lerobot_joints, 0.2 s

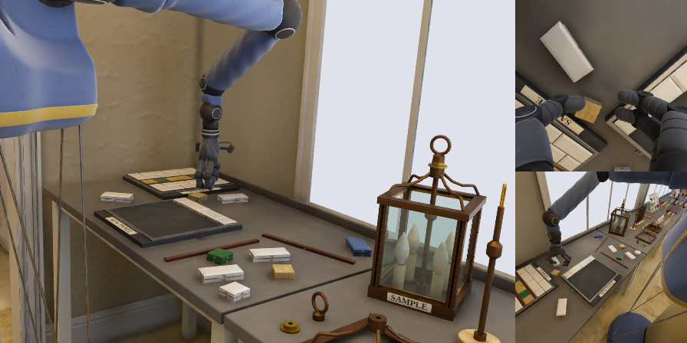R joints 87 18 -120 88 -59 -4 -41, 780 -39 64, 3 0 -100, -93 -35 -3, 47, tips 0 -36 158, 15 34 160, -15 34 160. Torso joints 864. Base. Camera -726 -1179 553, 83 52 -22, 54 -84 6
{"j1.pos": 87.0, "j2.pos": 17.7, "j3.pos": -119.6, "j4.pos": 87.5, "j5.pos": -58.6, "j6.pos": -3.6, "j7.pos": -40.6, "grip.pos": 31, "thumb_x.pos": 0.0, "thumb_y.pos": -35.6, "thumb_z.pos": 158.4, "index_x.pos": 15.2, "index_y.pos": 33.9, "index_z.pos": 160.0, "middle_x.pos": -15.2, "middle_y.pos": 33.8, "middle_z.pos": 160.1, "t1.pos": 863.9, "forward.pos": 0.0, "left.pos": 0.0, "turn_left.pos": 0.0}

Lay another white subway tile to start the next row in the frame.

{"j1.pos": 88.7, "j2.pos": 17.0, "j3.pos": -121.8, "j4.pos": 84.7, "j5.pos": -57.2, "j6.pos": -0.1, "j7.pos": -51.2, "grip.pos": 31, "thumb_x.pos": 0.0, "thumb_y.pos": -35.6, "thumb_z.pos": 158.3, "index_x.pos": 15.2, "index_y.pos": 34.2, "index_z.pos": 160.1, "middle_x.pos": -15.2, "middle_y.pos": 34.1, "middle_z.pos": 160.2, "t1.pos": 857.7, "forward.pos": 0.0, "left.pos": 0.0, "turn_left.pos": 0.0}
